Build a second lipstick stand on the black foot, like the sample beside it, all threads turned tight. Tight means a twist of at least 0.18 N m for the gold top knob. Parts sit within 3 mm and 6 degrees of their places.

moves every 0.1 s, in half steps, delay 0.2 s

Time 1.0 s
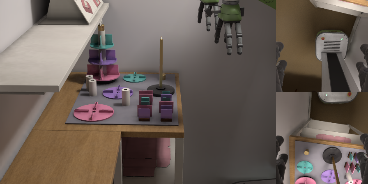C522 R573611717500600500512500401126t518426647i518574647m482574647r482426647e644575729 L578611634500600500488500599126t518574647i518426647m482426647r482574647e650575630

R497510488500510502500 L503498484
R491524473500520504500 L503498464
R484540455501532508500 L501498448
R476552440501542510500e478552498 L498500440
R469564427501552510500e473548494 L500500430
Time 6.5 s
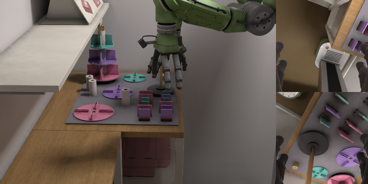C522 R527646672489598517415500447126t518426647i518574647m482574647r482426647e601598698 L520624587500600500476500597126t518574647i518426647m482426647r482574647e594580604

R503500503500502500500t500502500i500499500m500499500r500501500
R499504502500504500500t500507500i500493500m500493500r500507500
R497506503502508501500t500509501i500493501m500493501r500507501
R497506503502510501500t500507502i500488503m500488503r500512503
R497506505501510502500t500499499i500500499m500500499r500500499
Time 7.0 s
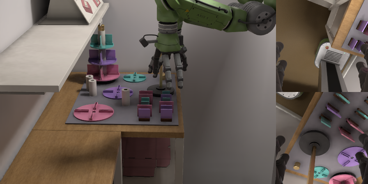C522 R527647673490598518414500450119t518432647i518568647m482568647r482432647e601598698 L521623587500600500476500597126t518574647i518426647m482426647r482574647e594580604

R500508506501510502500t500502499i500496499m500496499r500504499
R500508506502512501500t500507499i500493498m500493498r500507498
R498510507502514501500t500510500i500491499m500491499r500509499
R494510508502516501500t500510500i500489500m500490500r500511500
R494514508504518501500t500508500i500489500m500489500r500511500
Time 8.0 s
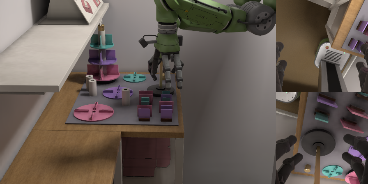C522 R524653676493596526403500476075t518451647i518542647m482542647r482458647e596599696 L521623587500600500476500597126t518574647i518426647m482426647r482574647e594580604

R493520512504524501500t500509500i500494500m500489500r500506500
R493520512504522501500t500510500i500495500m500490500r500505500
R496520514504520501500t500512500i500493500r500507500
R496520514504520501500t500512500i500487500m500494500r500513500
R496520514502518501500t500513500i500487500m500493500r500513500
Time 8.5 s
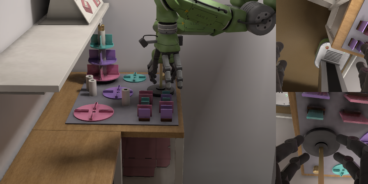C522 R522659680499595531400500496048t518466647i518530647m482526647r482470647e592599694 L521623587500600500476500597126t518574647i518426647m482426647r482574647e594580604

R497520513502516501500t500513500i500487500m500488500r500513500
R497518511502514501500t500506500i500494500m500494500r500506500
R497516511502512499500t500506500i500494500m500494500r500506500
R499514511502508499500t500506500i500494500m500494500r500506500
R501514510502506499500i500494500r500506500
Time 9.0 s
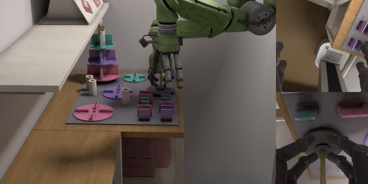C522 R521664683504594533401500511018t518481647i518515647m482517647r482485647e589600694 L521623587500600500476500597126t518574647i518426647m482426647r482574647e594580604

R501512510501504502500t500506499i500494499m500494499r500506499
R502510508t500506499i500494499m500494499r500506499
R504508507t500506500i500494500m500494500r500506500
R503502503500500500500i500496500m500495500r500504500
R502500501t500504500m500496500
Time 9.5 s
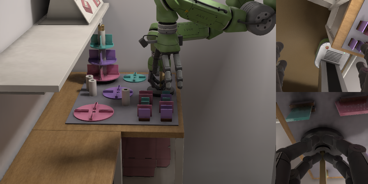C522 R521667685504594534401500514000t518491646i518506647m482508647r482493647e588600694 L521623587500600500475500597126t518574647i518426647m482426647r482574647e594580604

Rt500507497i500490495m500490495r500510495
Rt500516492i500477487m500477487r500524487
Rt500510495i500484492m500484492r500516492
Rt500503499i500494498m500494498r500507498
Rt500502499i500495498m500495498r500505498
R502498501i500495498m500495498
Rm500495497
Rt500503498r500505497
hold
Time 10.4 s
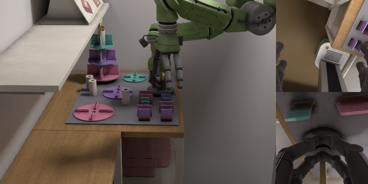C522 R521667685505594534401500514000t518492647i518505647m482507647r482495647e588600694 L521623587500600500476500597126t518574647i518426647m482426647r482574647e594580604

hold
Ri500496498m500495498
Rm500496498
R502498499t500503499
hold
Rr500504498
hold
Rt500502498
hold
hold
Rm500496498
Rt500503499
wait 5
R502508508
R502516514m500497498r500503498
R502522516
R502520516
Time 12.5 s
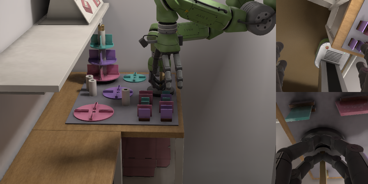C522 R521668685505594534401500514000t518492646i518505646m482507646r482494646e589601695 L521623587500600500476500597126t518574647i518426647m482426647r482574647e594580604

R503512518i500497498
R506504521
R507502525t500508497i500490495m500489496r500511495
R507502527t500519490i500474484m500473485r500526484
R506500529t500528482i500462471m500461472r500538471
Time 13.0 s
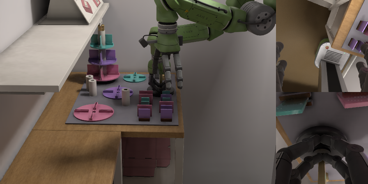C522 R521671689505594533401500514000t518492646i518505646m482507645r482494646e589601696 L521623587500600500475500597126t518574647i518426647m482426647r482574647e594580604

R506500529t500528481i500461469m500460470r500539470
R507502525t500528482i500461470
R507502519
Rr500538471
R504500505m500460471
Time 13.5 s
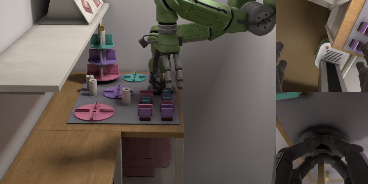C522 R522672694505594533401500514000t518494645i518504645m482506645r482497644e592602698 L521623587500600500475500597126t518574647i518426647m482426647r482574647e594580604

R501500498t500528482i500460470r500539471
R501500487
R499500482t500526484i500463473m500462474r500537474
R499500482t500527483i500462471m500461472r500538472
R501500487t500528482i500461470m500459470r500539470
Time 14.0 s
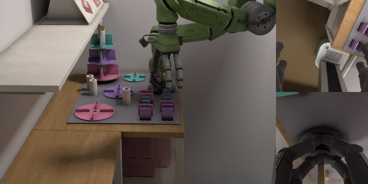C522 R522672694505594534401500514000t518494645i518503645m482506645r482497645e591602698 L521623587500600500476500597126t518574647i518426647m482426647r482574647e594580604

hold
hold
hold
R497486490498488501500
R494474477496474501500t500523486i500467477m500466477r500533477
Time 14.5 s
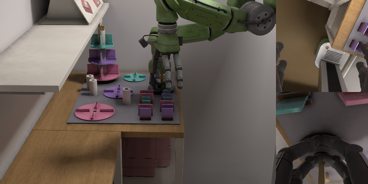C522 R522672691505594534401500514000t518494645i518503645m482506646r482497645e590602697 L521623587500600500476500597126t518574647i518426647m482426647r482574647e594580604

R489458460494458500500t500516491i500476485m500475485r500524485
R487448446491444498500t500509495i500485492m500484491r500515492
R479438431489432499500t500502499i500495498m500494497r500505498
R474436422489424497500t500500499i500498499m500498498r500502498
R466438416488420495500t500500499i500499499r500502498
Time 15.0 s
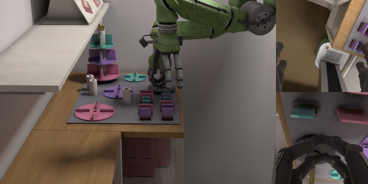C522 R519664683496595530401500486000t518494645i518504646m482506646r482496646e592601696 L521623587500600500475500597126t518574647i518426647m482426647r482574647e594580604

R463442413488418493500
R460446409489418491500
R458450410491418490500
R457452406493418490500t500498501i500503501m500501501r500497501
R457456406495420489500
